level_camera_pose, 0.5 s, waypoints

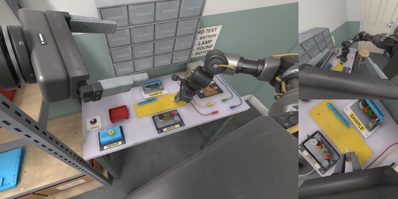R 148 592 474, -31 93 20, 17 -16 97, 19. L -44 134 207, 79 30 54, 47 27 -84, 110. Camera 660, 0 78 62, 100 0 0
R537648368469593520517484597019 L489534302579530554547527416110

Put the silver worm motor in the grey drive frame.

R536648355488593535573484567000
